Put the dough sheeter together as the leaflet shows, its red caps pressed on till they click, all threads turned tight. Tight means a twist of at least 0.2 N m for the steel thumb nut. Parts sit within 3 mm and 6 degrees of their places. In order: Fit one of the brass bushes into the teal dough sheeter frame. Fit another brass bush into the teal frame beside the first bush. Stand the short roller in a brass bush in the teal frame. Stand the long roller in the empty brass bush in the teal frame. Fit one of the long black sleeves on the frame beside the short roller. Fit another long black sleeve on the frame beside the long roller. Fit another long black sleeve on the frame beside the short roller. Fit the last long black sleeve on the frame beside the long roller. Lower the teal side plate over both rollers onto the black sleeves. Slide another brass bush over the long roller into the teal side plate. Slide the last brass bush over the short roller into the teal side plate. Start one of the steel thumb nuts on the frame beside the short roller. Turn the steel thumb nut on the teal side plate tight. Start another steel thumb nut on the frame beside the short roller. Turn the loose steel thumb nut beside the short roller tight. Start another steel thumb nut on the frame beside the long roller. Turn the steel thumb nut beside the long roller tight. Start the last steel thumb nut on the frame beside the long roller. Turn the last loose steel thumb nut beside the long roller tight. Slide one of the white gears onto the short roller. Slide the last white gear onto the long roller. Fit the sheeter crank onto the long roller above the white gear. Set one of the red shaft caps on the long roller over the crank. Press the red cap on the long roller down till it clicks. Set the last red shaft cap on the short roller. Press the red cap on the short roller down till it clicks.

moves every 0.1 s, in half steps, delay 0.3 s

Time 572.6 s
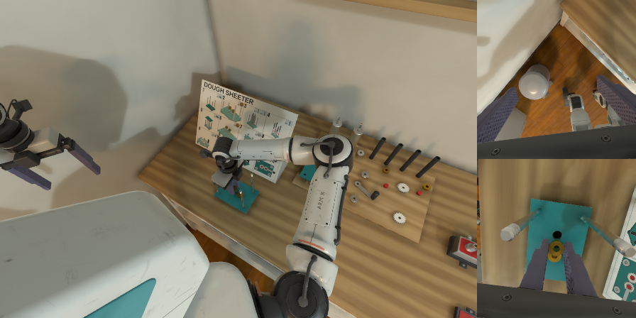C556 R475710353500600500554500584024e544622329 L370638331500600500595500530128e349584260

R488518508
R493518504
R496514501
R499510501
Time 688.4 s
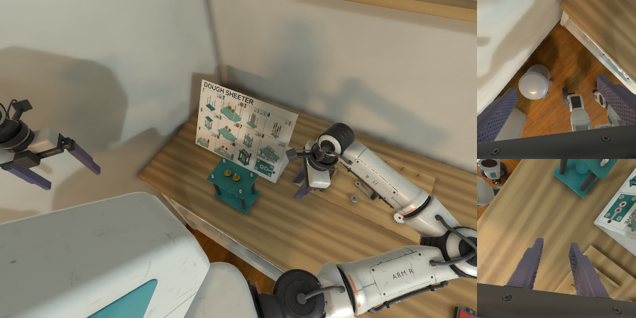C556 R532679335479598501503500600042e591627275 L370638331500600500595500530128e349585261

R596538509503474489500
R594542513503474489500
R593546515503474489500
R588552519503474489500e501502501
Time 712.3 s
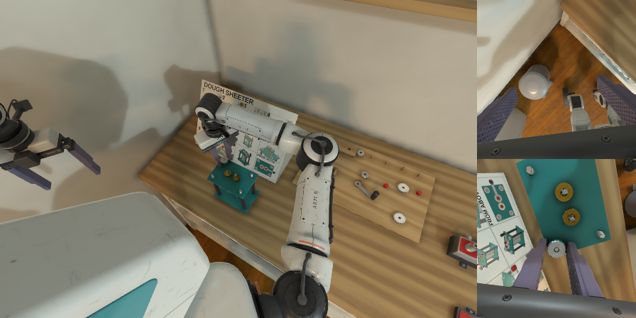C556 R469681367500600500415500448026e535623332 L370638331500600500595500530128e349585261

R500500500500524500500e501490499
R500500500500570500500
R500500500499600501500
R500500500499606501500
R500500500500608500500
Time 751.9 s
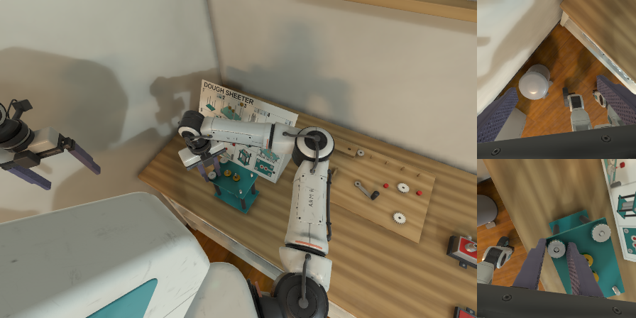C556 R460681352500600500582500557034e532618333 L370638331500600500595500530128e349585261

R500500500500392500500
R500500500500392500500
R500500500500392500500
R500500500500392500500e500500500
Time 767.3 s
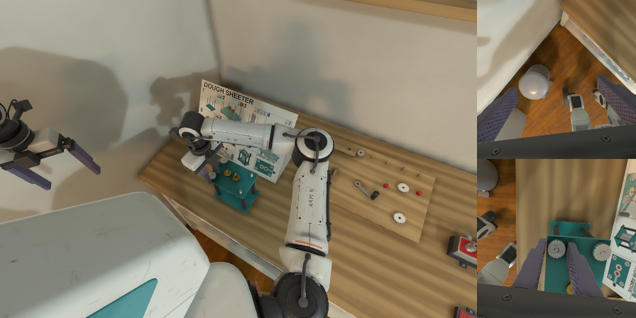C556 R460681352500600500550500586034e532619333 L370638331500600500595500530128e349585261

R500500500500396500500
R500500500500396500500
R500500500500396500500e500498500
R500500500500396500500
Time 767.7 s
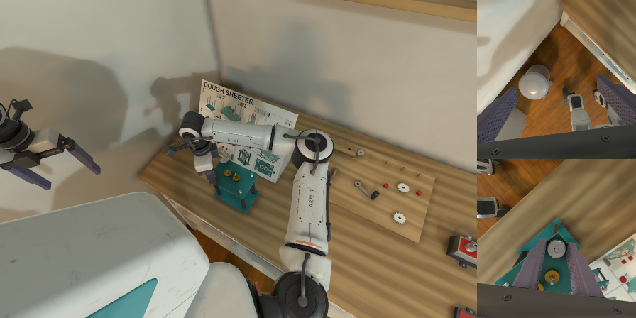C556 R460682352500600500473500596034e532621333 L370638331500600500595500530128e349585261

R500500500500396500500
R500500500500396500500
R501500501501394499500
R501500501501394499500
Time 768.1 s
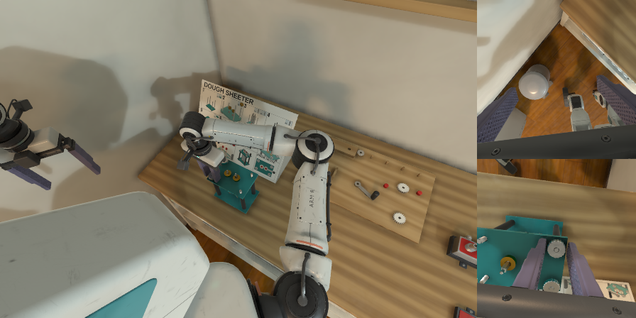C556 R460682352499600500408499538034e532622333 L370638331500600500595500530128e349585261

R499500499500404500500
R499500499500442500500
R500500500500480500500
hold
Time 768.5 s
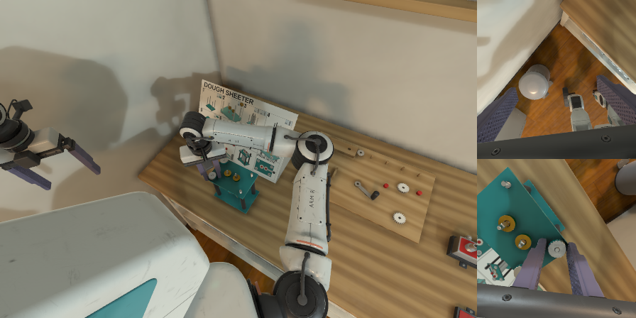C556 R460682352500600500408500460034e532623333 L370638331500600500595500530128e349585261

hold
R500500500499500499466
hold
hold
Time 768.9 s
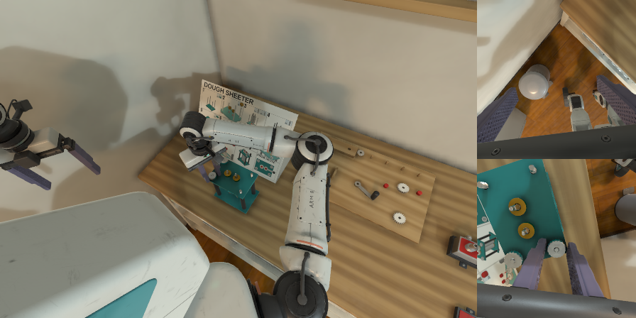C556 R460681352499600500416500445034e532623333 L370638331500600500595500530128e349585261

hold
hold
hold
R500500500500508500500
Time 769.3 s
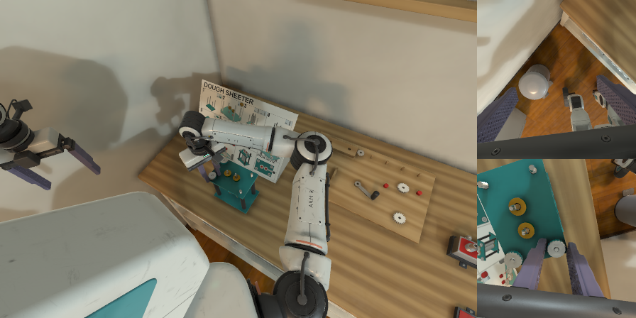C556 R460681352500600499417500445026e532623333 L370638331500600500595500530128e349585261

R500500500500544500500
R500500500500580500500e501490499
R500500500500596500500
R500500500500600500500
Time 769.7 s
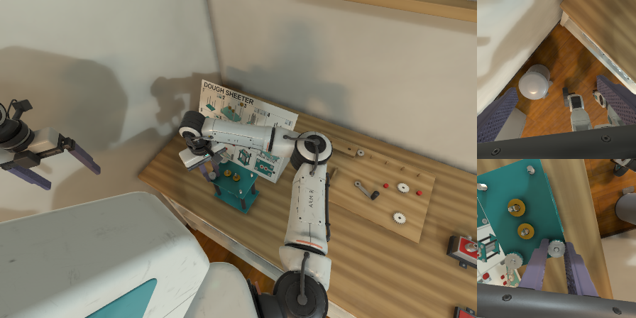C556 R460681352500600499409500458025e532623333 L370638331500600500595500530128e349585261

R500500500500600500500
R500500500500600500500
R500500500500600500500
R500500500500600500500
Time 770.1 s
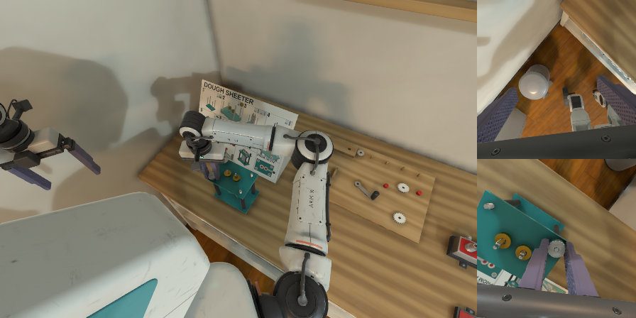C556 R460682352500600500402500522025e532622333 L370638331500600500595500530128e349585261

R500500500500602500500
R500500500500602500500e501490499
R500500500500600500500
R500500500500600500500
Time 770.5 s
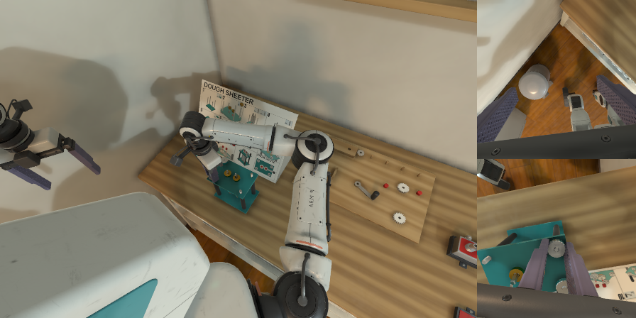C556 R460682352500600500454500589025e532621333 L370638331500600500595500530128e349585261

R500500500500600500500
R500500500500600500500
R500500500500600500500
R500500500500600500500
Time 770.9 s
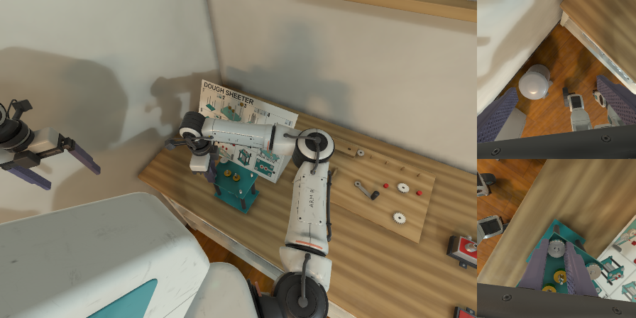C556 R460682352500600500520500598025e532620333 L370638331500600500595500530128e349585261

R500500500500600500500
R500500500500600500500e501490499
R500500500500600500500
R500500500500600500500
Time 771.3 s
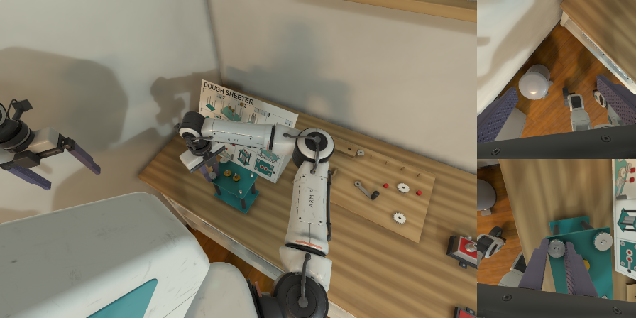C556 R460682352500600500583500556025e532619333 L370638331500600500595500530128e349585261

R500500500500602500500
R500500500500602500500
R500500500500600500500
R500500500500592500500e503488497
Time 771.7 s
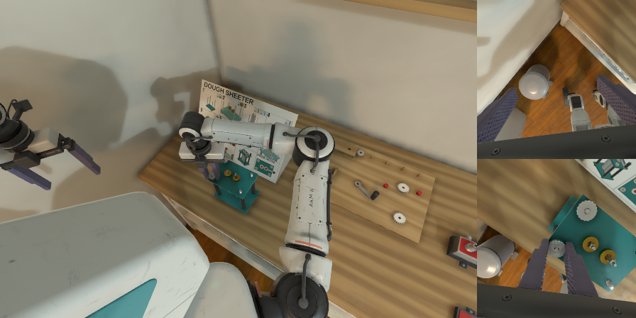C556 R460682352500600500596500473025e532618332 L370638331500600500595500530128e349585261

R500500500501558501500
R500500500500522500500
hold
hold
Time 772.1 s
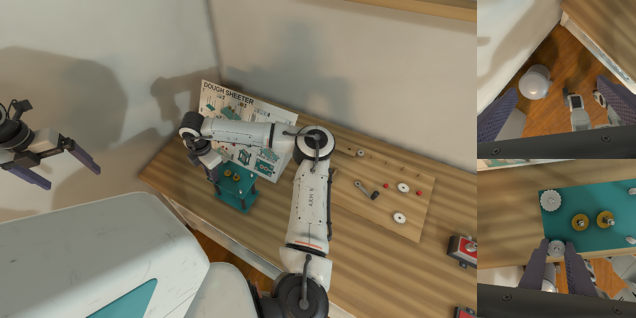C556 R460682352500600500562500422026e532616332 L370638331500600500595500530128e349585261

R500500500500538500500
R500500500500570500500
R500500500500550500500
hold
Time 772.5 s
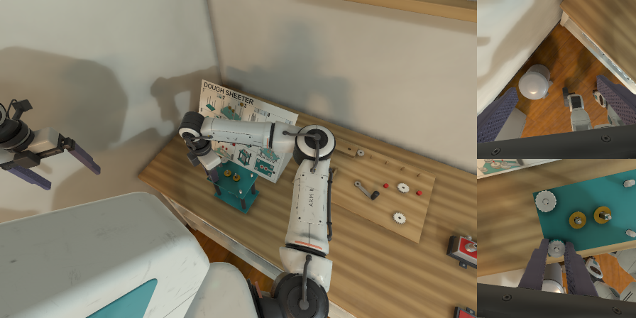C556 R460682352500600500557500418026e532616332 L370638331500600500595500530128e349585261

hold
hold
R500500500500502500510
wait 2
R500500500500500500500
hold
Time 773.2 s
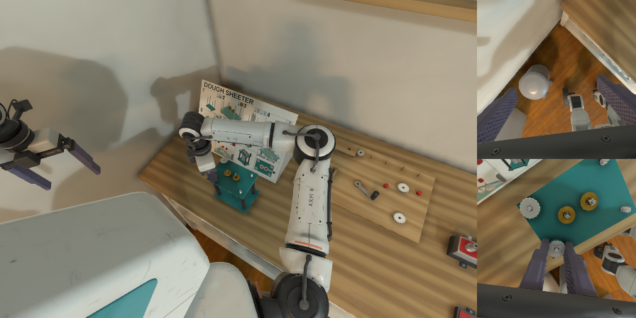C556 R460682352500600500531500405024e532616332 L370638331500600500595500530128e349585261

hold
R500500500500476500500
R500500500500434500500
R500500500500406500500
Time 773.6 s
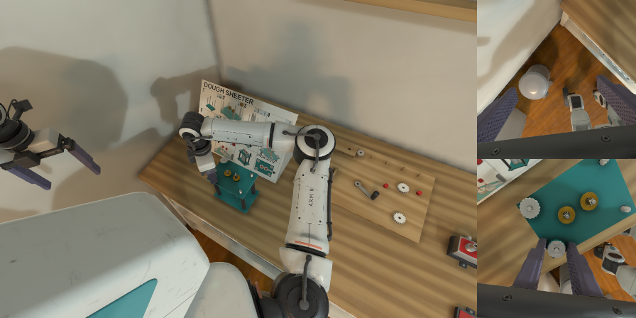C556 R460682352500600500531500405034e532616332 L370638331500600500595500530128e349585261

R500500500500398500500
R501500501500396500500
R501500501500396500500
R500502500500396500500
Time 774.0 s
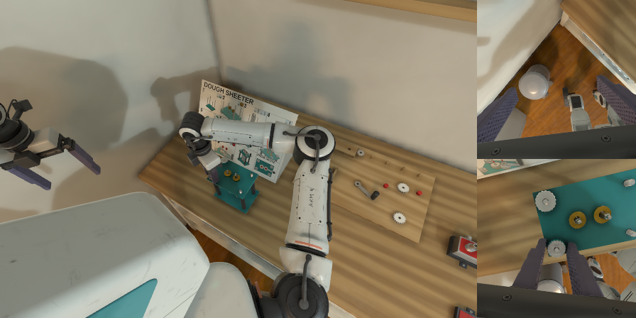C556 R459682352500600500575500434034e532617332 L370638331500600500595500530128e349585261

R499500499500396500500e500500500
R500500500500396500500
R500500500500396500500
R500500500500420500500
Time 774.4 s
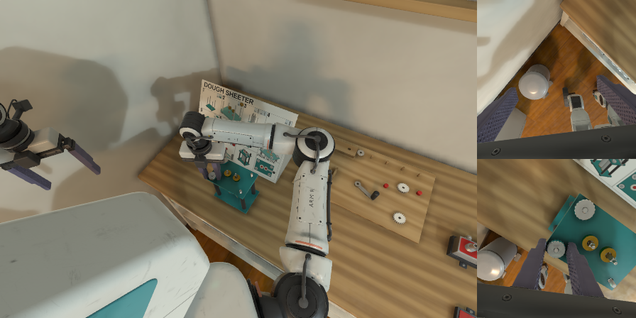C556 R460682352500600500600500508034e532619333 L370638331500600500595500530128e349585261

R500500500500464500500
R500500500500492500500
hold
hold
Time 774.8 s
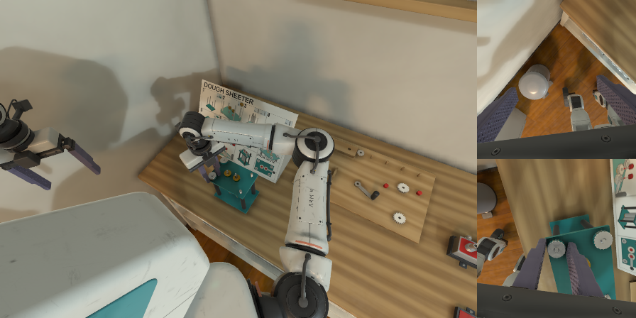C556 R460682352500600500576500565034e532619333 L370638331500600500595500530128e349585261

R500500500500500500466
hold
hold
hold
hold
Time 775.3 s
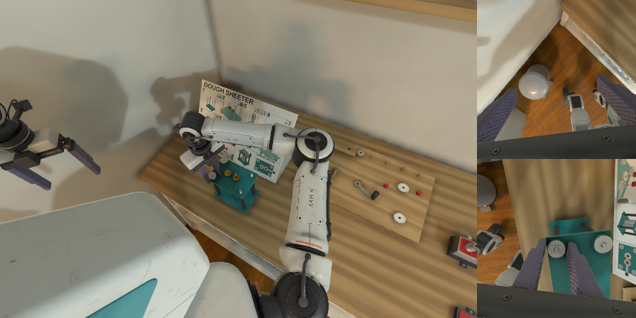C556 R460682352500600500573500568034e532619333 L370638331500600500595500530128e349585261

hold
R500500500500522500500
R500500500500560500500
R500500500500564500500
R500500500500532500500
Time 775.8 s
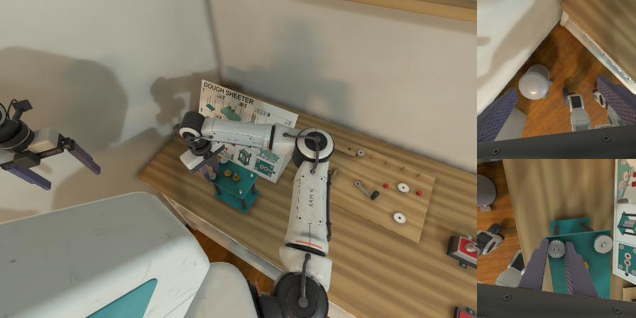C556 R460682352500600500575500566026e532619333 L370638331500600500595500530128e349585261

hold
hold
R500500500500534500500
R500500500500564500500
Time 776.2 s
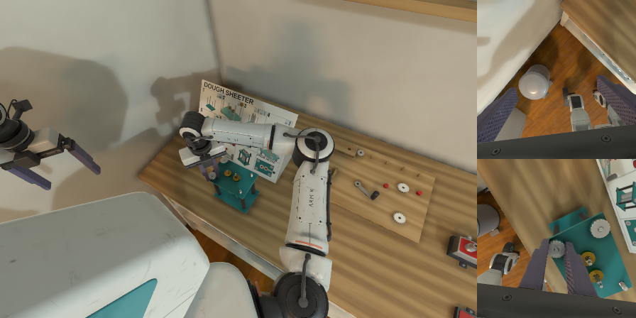C556 R460682352500600500593500538025e532619333 L370638331500600500595500530128e349585261

R500500500500546500500e501492499
R500500500500518500500
hold
hold
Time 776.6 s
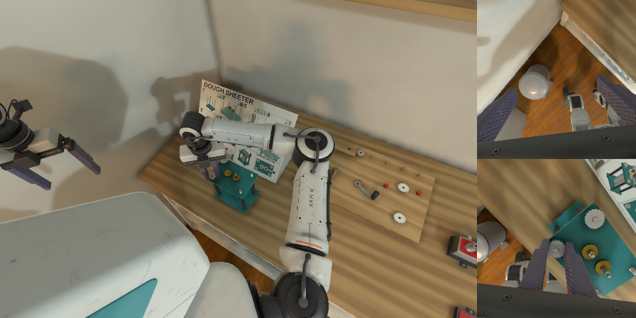C556 R460682352500600500599500511024e532619333 L370638331500600500595500530128e349585261

R500500500500520500500
R500500500500534500500
R500500500500524500500
hold
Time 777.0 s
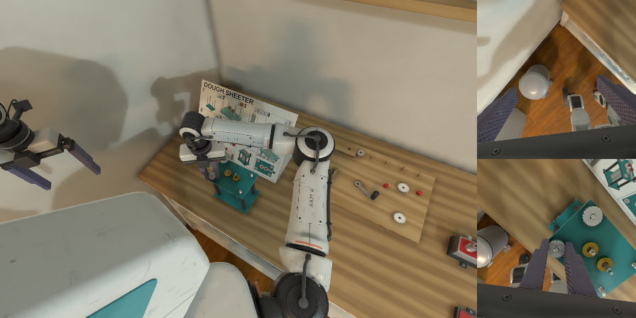C556 R460682352500600500600500506025e532618332 L370638331500600500595500530128e349585261

hold
R500500500500502500518
hold
hold
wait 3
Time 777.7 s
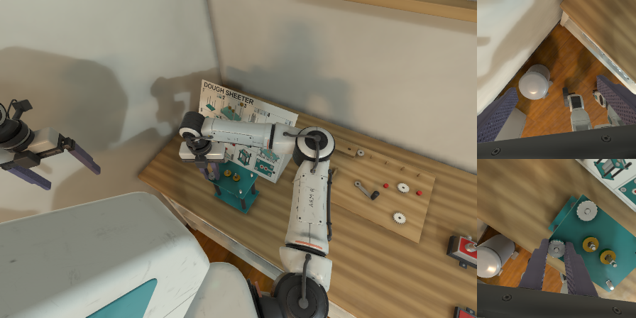C556 R460682352500600500600500493025e532618332 L370638331500600500595500530128e349585261

R500498500
R500488500
R503472500
R510456499
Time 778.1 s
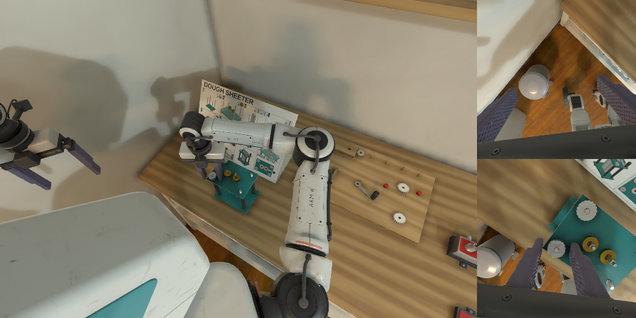C556 R460682352500600500600500492043e532618332 L370638331500600500595500530128e349585261

R526446498501502499500
R557448499503506500500
R585458500503508500500
R599474504501510499500
